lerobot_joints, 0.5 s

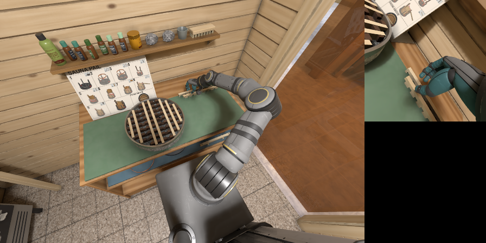R joints 68 62 59 87 -22 22 -45, 588 -157 101, 16 7 -99, 92 35 17, 19, tips 12 24 105, 19 55 105, 5 55 106. Torso joints 522. Base. Head -22 56. Camera 5 131 722, 51 -21 -83, -37 -93 0
{"j1.pos": 67.7, "j2.pos": 62.5, "j3.pos": 58.6, "j4.pos": 87.3, "j5.pos": -22.1, "j6.pos": 22.3, "j7.pos": -44.9, "grip.pos": 23, "thumb_x.pos": 12.4, "thumb_y.pos": 23.8, "thumb_z.pos": 105.0, "index_x.pos": 19.4, "index_y.pos": 55.1, "index_z.pos": 105.4, "middle_x.pos": 4.9, "middle_y.pos": 55.0, "middle_z.pos": 105.7, "t1.pos": 521.7, "forward.pos": 0.0, "left.pos": 0.0, "turn_left.pos": 0.0, "pan.pos": -22.0, "tilt.pos": 56.3}

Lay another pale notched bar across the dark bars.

{"j1.pos": 62.6, "j2.pos": 69.2, "j3.pos": 49.1, "j4.pos": 68.7, "j5.pos": -20.3, "j6.pos": 18.4, "j7.pos": -38.6, "grip.pos": 23, "thumb_x.pos": 11.7, "thumb_y.pos": 24.6, "thumb_z.pos": 104.2, "index_x.pos": 19.5, "index_y.pos": 55.1, "index_z.pos": 105.4, "middle_x.pos": 4.8, "middle_y.pos": 54.7, "middle_z.pos": 105.7, "t1.pos": 521.7, "forward.pos": 0.0, "left.pos": -0.2, "turn_left.pos": 0.0, "pan.pos": -21.9, "tilt.pos": 56.3}
